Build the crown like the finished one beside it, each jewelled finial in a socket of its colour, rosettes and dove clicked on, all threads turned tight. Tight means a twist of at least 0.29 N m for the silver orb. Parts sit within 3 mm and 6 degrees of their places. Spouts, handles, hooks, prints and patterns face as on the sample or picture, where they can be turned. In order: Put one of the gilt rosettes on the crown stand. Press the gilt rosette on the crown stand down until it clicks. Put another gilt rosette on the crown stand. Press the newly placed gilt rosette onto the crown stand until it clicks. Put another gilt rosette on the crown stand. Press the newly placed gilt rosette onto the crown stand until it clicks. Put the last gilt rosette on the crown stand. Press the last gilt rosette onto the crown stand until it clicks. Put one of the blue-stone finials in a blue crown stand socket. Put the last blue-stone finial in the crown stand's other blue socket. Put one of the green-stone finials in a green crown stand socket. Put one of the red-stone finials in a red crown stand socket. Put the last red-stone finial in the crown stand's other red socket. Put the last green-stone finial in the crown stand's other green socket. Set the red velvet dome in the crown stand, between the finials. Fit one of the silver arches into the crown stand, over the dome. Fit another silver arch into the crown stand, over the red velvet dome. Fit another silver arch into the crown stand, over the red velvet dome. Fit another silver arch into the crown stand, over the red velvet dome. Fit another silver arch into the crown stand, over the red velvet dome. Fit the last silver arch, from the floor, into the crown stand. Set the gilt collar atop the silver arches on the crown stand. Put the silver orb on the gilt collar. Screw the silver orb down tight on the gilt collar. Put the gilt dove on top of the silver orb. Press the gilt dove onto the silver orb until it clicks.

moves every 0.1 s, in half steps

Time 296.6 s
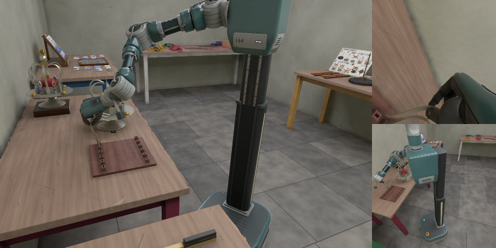C524 R407607480469582548410491458000t515539625i516554625m507545563r490542556l478542551e451528541

Rr500502499
R504492501
R507468502
R507438504500498502500
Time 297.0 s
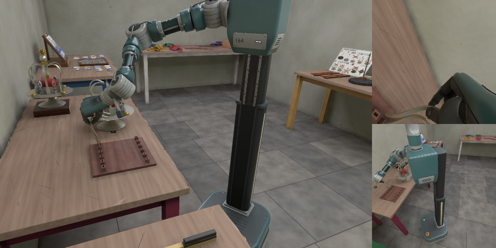C524 R408606480469582549410491458000t515539625i516554625m507545563r490543556l478542551e450527543

R508412508500494502500
R513398511500492500500
R521398519500486500500
R530410530500478500500
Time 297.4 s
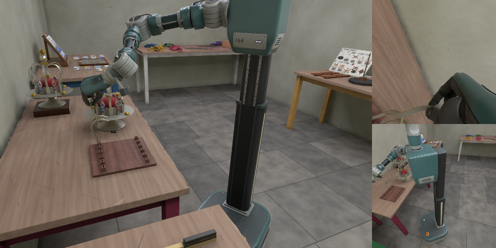C524 R410584483465582546413490451000t515539625i516554625m507545563r490543556l478542551e449518553

R540434544500466498500
R549456554500454498500
R553478561502444500500
R551494563502436500500
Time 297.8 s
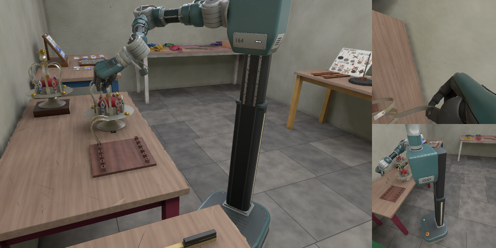C524 R419574494452582532434491426000t515539625i516554625m507545563r490543556l478542551e455507576

R547502562500434498500
R542502560500436498500e573436601
R535502557500440498500
R531504556500442498500
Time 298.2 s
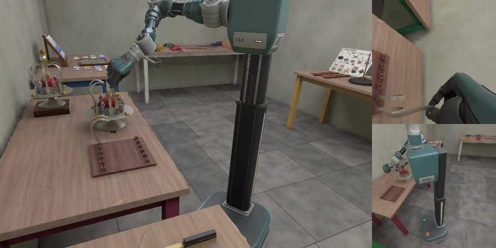C524 R427574505442582507475491404000t515539625i516554625m507545563r490543556l478542551e470494597

R525506558501442498500
R519504557501444498500
R515504558500444498500
R511504559500444500500
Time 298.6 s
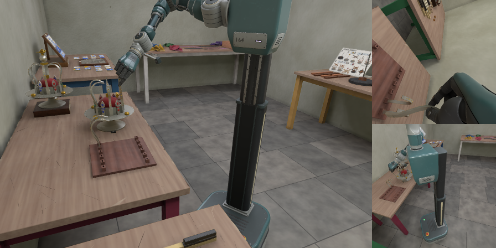C524 R431574515444582486512491401000t515539625i516554625m507545563r490543556l478542551e482485606

R505504561502444500500
R501502562501442498500
R495502563501440498500
R490502565502438500500
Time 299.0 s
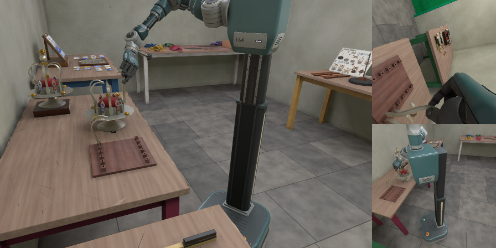C524 R432575530457582461558492419000t515539625i516554625m507545563r490543556l478542551e485484608

R486504566500436500500
R482504568500434498500
R477504572502434500500
R471508573502438500500
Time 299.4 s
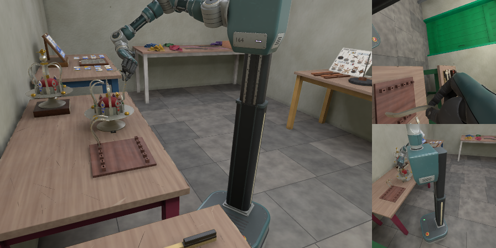C524 R429576544480581445589492456000t515539625i516554625m507545563r490543556l478542551e477489603

R471516571502446500500
R474526567502458500500
R476532553502470500500
R483536539502482500500
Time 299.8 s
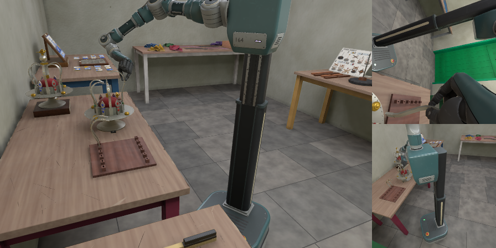C524 R424580559500582442599491487000t515539625i516554625m507545563r490543556l478542551e467496594

R489530523500490502500
R495520512
R499510504
hold
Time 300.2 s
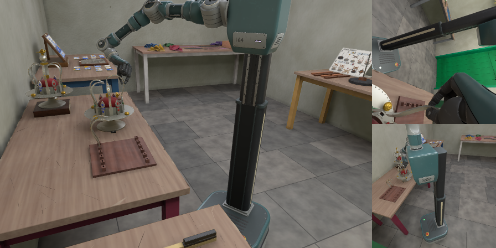C524 R422586563502581442599492492000t515539625i516554625m507545563r490543556l478542551e463500590

R504500499
hold
hold
hold
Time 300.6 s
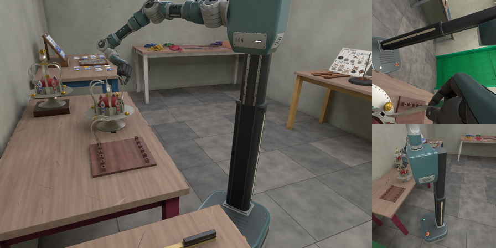C524 R422586563502582442599492491000t515539625i516554625m507545563r490543556l478542551e463500590

hold
hold
R503498497
hold
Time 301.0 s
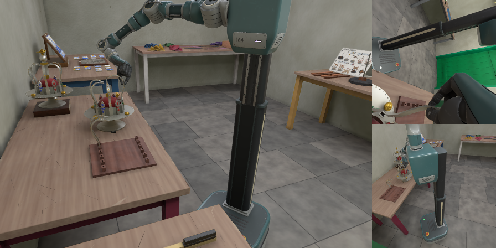C524 R422586563502582442599492491000t515539625i516554625m507545563r490543556l478542551e463500590

R504498499
hold
R504500499
R506504499500502502500
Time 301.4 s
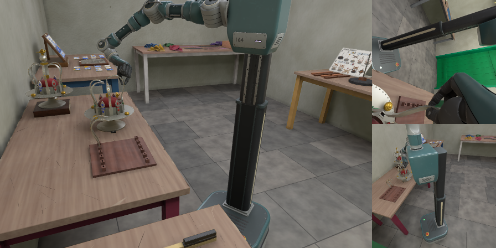C524 R422586562502582442599492491000t515539625i516554625m507545563r490543556l478542551e463500590

R506506500
R507506502500504502500
hold
R504500499500502502500
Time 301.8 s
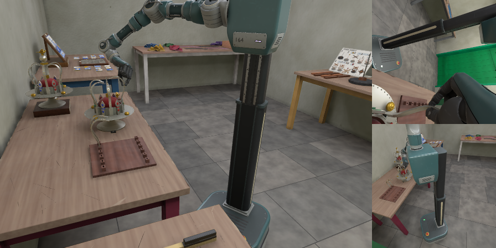C524 R423588563499582443599493489000t515539625i516554625m507545563r490543556l478542551e464499590

Rt502511496
hold
R504498499
hold
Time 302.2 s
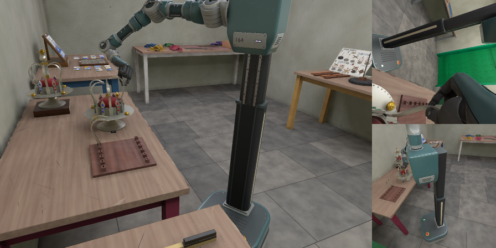C524 R423588563499582443599494489000t516539624i516554625m507545563r490543556l478542551e464499590

R504500499500498502500
R503502497
R503502497
R504504499
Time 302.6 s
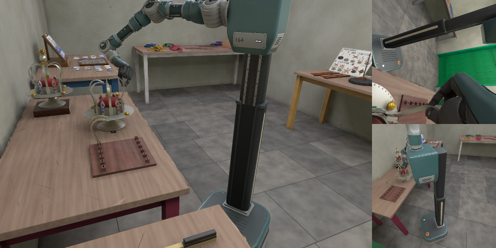C524 R423588562498582443599495490000t516539624i516554625m507545563r490543556l478542551e464499590

R504504499
R504504499
R502502500
R501500498
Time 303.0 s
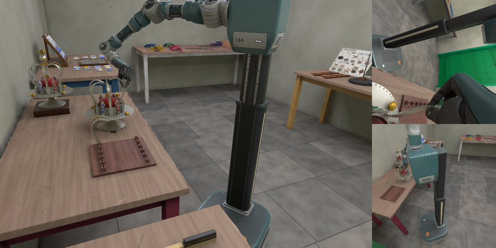C524 R423589563499582443599494490000t516539624i516554625m507545563r490543556l478542551e463500590

R503500495
R505500495
R503504497
R502498500
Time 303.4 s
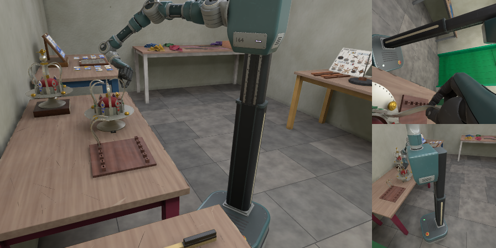C524 R423590562499582443599494490000t516540624i516555626m507545563r490543556l478542551e463500589

hold
hold
hold
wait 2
R504504499t501515495i502486495r500500501
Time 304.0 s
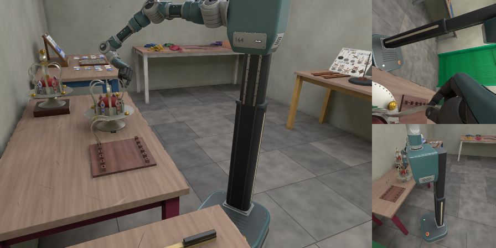C524 R423590562498582443599495490000t516539624i516554625m507545563r490543556l478542551e463500590

R502510500t503528487i505474486m500500501r500499502l501499501
R500514500t506540476i509461474
R500516500t507540475i510459472r499500500
R500518502t507540475m500500499r500501499l500500499
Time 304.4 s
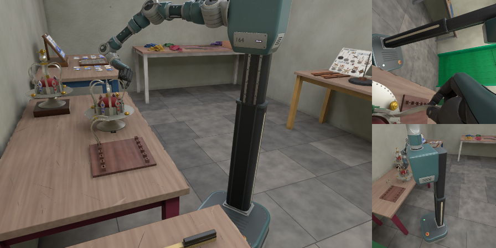C524 R423592562499582442599494490000t515542623i516555625m507545564r490542557l479541552e462501588

R499520502i510459471
R498520500i510458471
R498520499t507538476
hold
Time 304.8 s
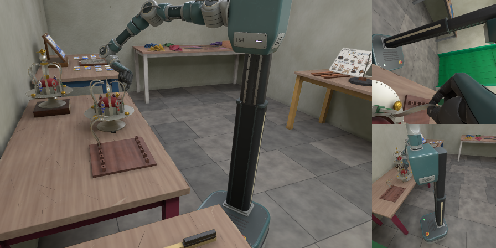C524 R422594563499582442599494490000t515543623i516556626m507545563r490543556l478541551e460504586

hold
R502506500500500502500t508536478i511456470l500501500
hold
hold
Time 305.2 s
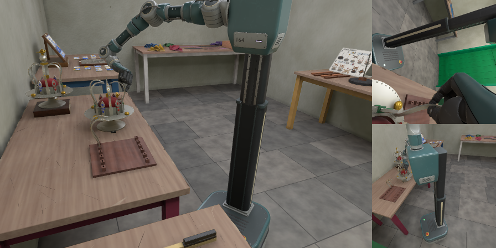C524 R422595563499581442599494490000t515543623i516556626m507545563r490543556l478542551e460504585

Rt506528485i508465480
R501504498t502510496i502487495
Rt500499500i500501500
R501502498t500499500i500502500
Rt500498500i500501500
R506496499t500498500i500501500
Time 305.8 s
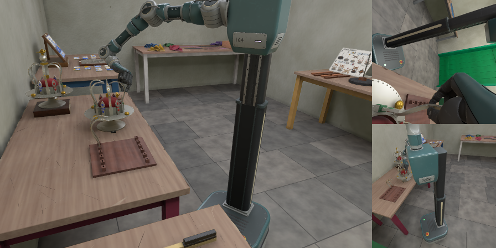C524 R422596562498582442599494489000t514541623i516559626m507545563r490543556l478542551e460504586

R506494500t500494500i499504499m500500502r500499501l500499501
R507490502t500492501i499506499m500501504r500500503l500498503
R506482507t501492501i500504500m500500505r500498506l501498505
R503472514m500499507r500499503l501499503
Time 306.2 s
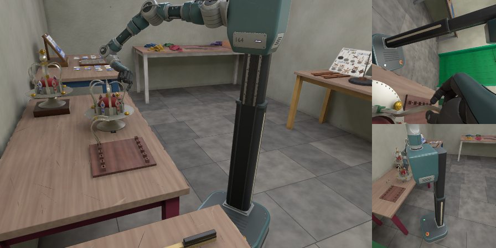C524 R422594563498582442599495489006t514534624i515564625m507545567r490542559l478540554e461502587

R505456519m499499504r500497504l501498503
R505440519r500498504l501499503
R505430513t500499500m500500502r500499504
R506428507m500500502
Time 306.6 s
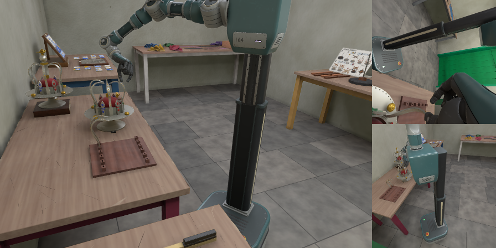C524 R422584567498582443599495489008t515531624i516564626m506544571r490539564l479539557e466496593

R504440501m500500502l500500501
R502460500m500500502r500500501l500500501
R501480498l500500501
hold
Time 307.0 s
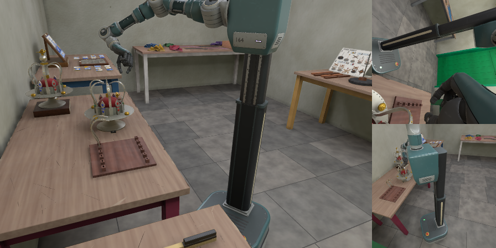C524 R423572568498582442599495489008t515531624i516564626m506544574r490540566l479539559e469492596

hold
hold
B500502504
B502509516
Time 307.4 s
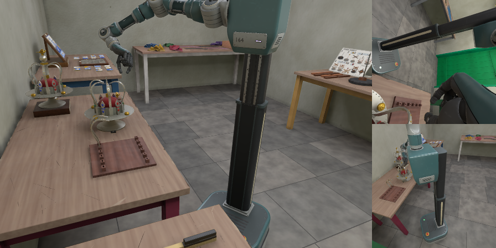C524 R423573566499582442599495490008t515531624i516564626m506544574r490540566l479539559e469492596

B503518533
B504527549
B505534560
B506537566
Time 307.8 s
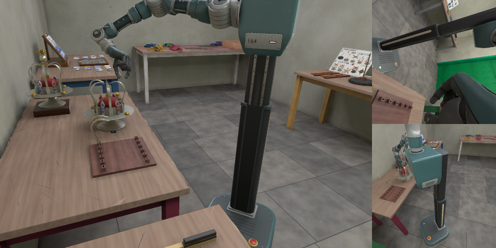C524 R427572540506582442600495503008t515531624i516564626m506544574r490540566l479539559e470492575

B506537566
R500500502 B505535562
B504530553
B503522540
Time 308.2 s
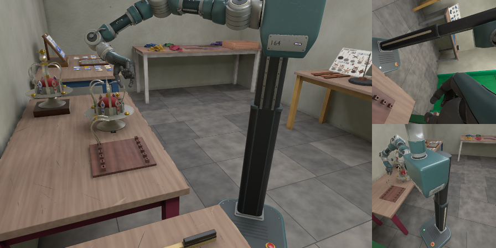C524 R442572498518582445597495523008t515531624i516564626m506544574r490540566l479539559e475492544

B501513524
hold
hold
hold
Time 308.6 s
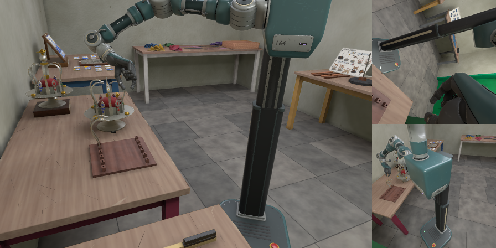C524 R443573495519582446596495526008t515531624i516564626m506544574r490540566l479539559e477493537

hold
hold
hold
hold
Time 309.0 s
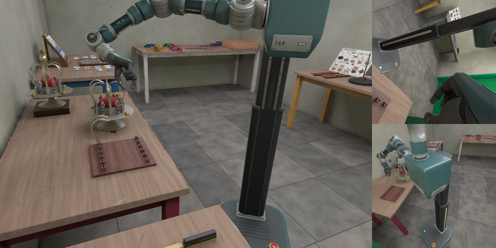C524 R444572494519582446596495526008t515531624i516564626m506544574r490540566l479539559e477492538

hold
R495488493500518500500
R488476484500536500500
R484468480500550500500
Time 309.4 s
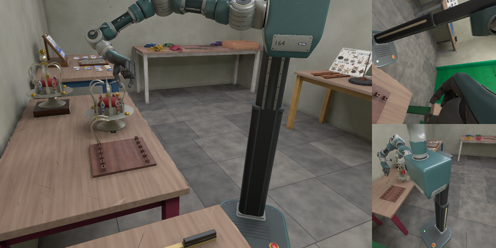C524 R442570492512582444599494513008t515531624i516564626m506544574r490540566l479539559e478491540

R485466478500558500500
R485466478500566500500
R484468480498570502500
R484472482498570502500
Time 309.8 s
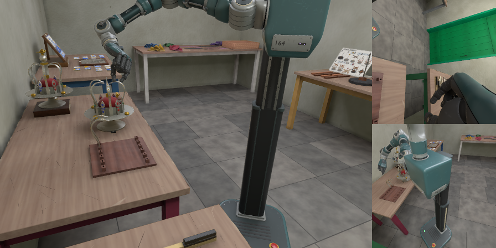C524 R436562487481582446591494460008t515531624i516564626m506544574r490540566l479539559e484483549

R484472482498570500500e537474545
R484474482498570500500
R482474482500570502500
R482474484500570502500
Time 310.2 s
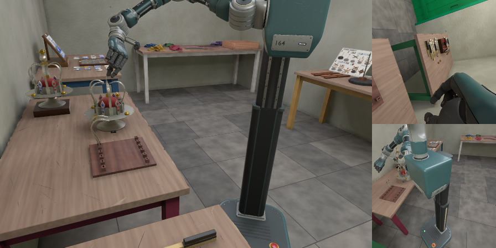C524 R431558485459582459564494423008t515531624i516564626m506544574r490540566l479539559e493475558

R482476484498570500500
R480478485498570502500
R477478487500570502500
R477478489500570502500
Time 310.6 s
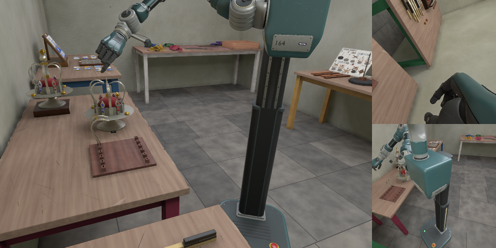C524 R425552483444582489509493401008t515531624i516564626m506544574r490540566l479539559e498467559

R475480491500570502500
R473480491500570502500
R473480493500570502500
R472482497500570502500
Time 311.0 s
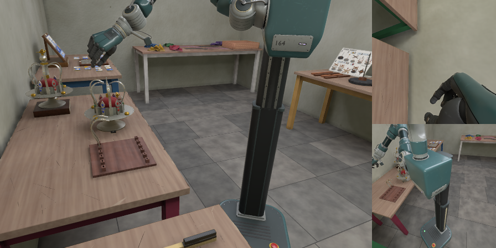C524 R419549483445582515464493407008t515531624i516564626m506544574r490540566l479539559e496458549

R470482498500568504500
R466482502500566504500
R463482506500564502500
R467482508500556502500
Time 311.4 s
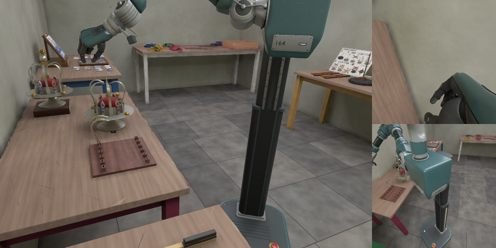C524 R411545485460582542420492441008t515531624i516564626m506544574r490540566l479539559e490455535

R471484509500544502500
R477486509500528502500
R485490506500516500500
hold
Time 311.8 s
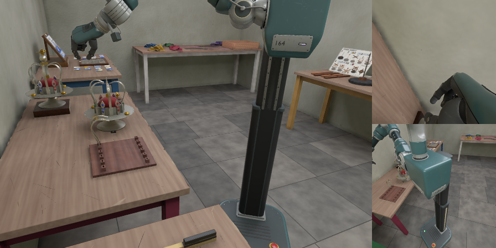C524 R407543486470582549410492458008t515531624i516564626m506544574r490540566l479539559e487458530

R502498502
hold
R502498502
hold
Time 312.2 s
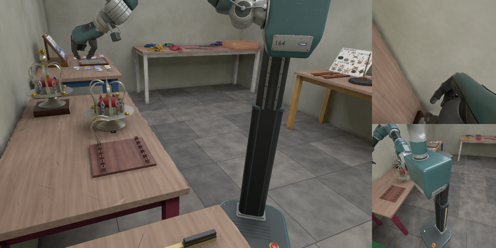C524 R407543486469582549410492457008t515531624i516564626m506544574r490540566l479539559e487458530

R502504500
R504512500e497516494
R504522500e498526496
R502530500e498538498
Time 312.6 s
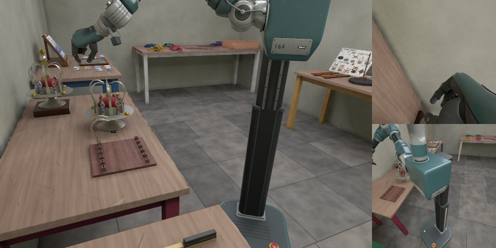C524 R407547486469582549410492457008t515531624i516564626m506544574r490540566l479539559e486460530

R502538500e496546498
R504548502e494552497
R504554502e492554497
R502548500e494552497
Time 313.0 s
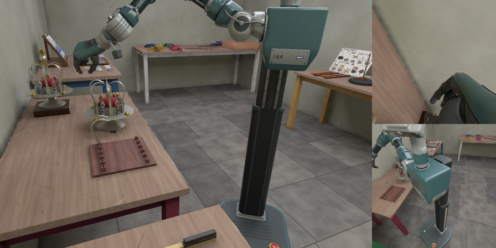C524 R407558487469582549410492457008t515531624i516564626m506544574r490540566l479539559e486470529

R502542500e494550497
R504536500e496546500
R504538502e496544500
R504536502e496544498
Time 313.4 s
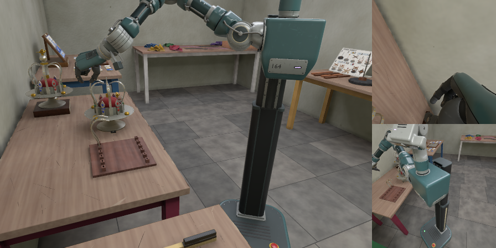C524 R407567486469582549410492457008t515531624i516564626m506544574r490540566l479539559e486479529

R502536500e498544498
R502542500e496548498
R502542500e496548498
R504540502e496548500
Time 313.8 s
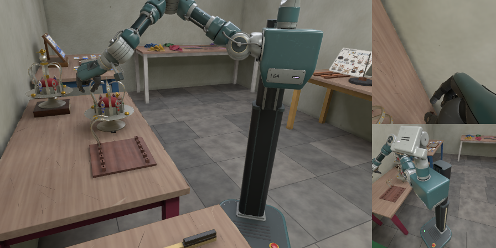C524 R407576486469582549410492457008t515531624i516564626m506544574r490540566l479539559e486489529

R504536502e498544500
R504538500e496546498
R502540500e496546498
R502540500e496546498
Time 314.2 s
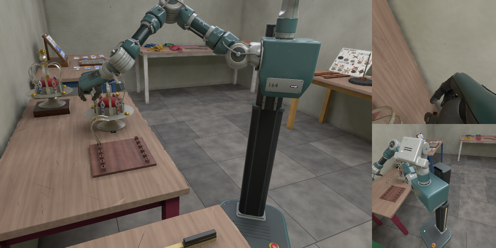C524 R407585486469582549410492457008t515531624i516564626m506544574r490540566l479539559e486498529

R502538500e496546498
R504538500e496546500
R504538502e496546500
R502538502e496544498
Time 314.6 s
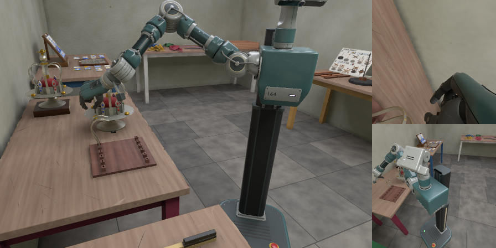C524 R407592486469582549410492457008t515531624i516564626m506544574r490540566l479539559e486506530

R502536500e496544498
R502536500e496544498
R504534500e498542498
R502526500e502538498
